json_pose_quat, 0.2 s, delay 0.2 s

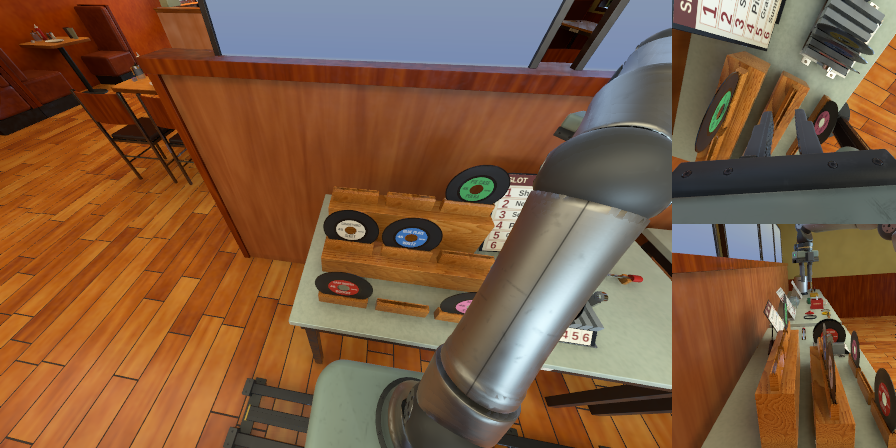R 522 -290 415, 0 0 -100, -86 -51 0, 24. Base. Camera 11 161 727, 66 10 -74, 15 -99 0
{"arm": {"position": [0.522, -0.290, 0.415], "rotation": [0.002, 0.869, -0.495, -0.002], "gripper": 0.024}, "base": [0.000, 0.000, 0.000]}

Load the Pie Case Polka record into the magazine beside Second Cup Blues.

{"arm": {"position": [0.566, -0.241, 0.438], "rotation": [0.001, 0.786, -0.618, 0.000], "gripper": 0.025}}
